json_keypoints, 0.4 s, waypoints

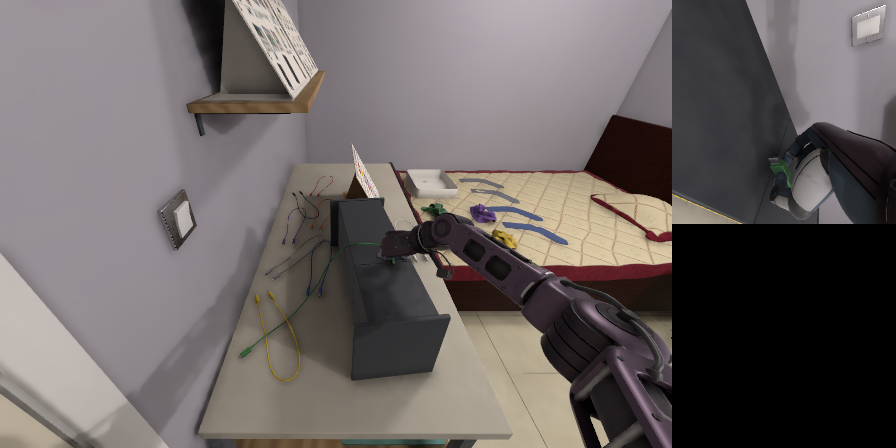R 686 -97 1009, 56 -2 -83, 3 100 0, 2, tips 14 28 91, 15 46 93, 5 38 52, -8 35 47, -18 35 43. Base. Head 4 33. Camera 141 4 1463, 84 6 -54, 7 -100 0
{"arm": {"points": [618.1, -94.6, 1108.5, 685.3, -107.8, 1009.4, 685.9, -85.9, 1009.3], "thumb": [13.7, 27.6, 90.5], "index": [15.5, 46.4, 92.5], "middle": [5.4, 37.6, 52.4], "ring": [-8.0, 35.4, 46.8], "little": [-18.4, 35.1, 42.6]}, "base": [0.0, 0.0, 0.000], "head": [0.074, 0.575]}

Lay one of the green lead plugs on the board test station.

{"arm": {"points": [618.1, -95.4, 1107.7, 685.0, -117.4, 1008.5, 686.1, -78.1, 1008.3], "thumb": [13.9, 17.7, 90.4], "index": [14.3, 59.9, 91.2], "middle": [5.4, 35.4, 58.7], "ring": [-8.0, 34.4, 51.8], "little": [-18.5, 34.2, 46.7]}}
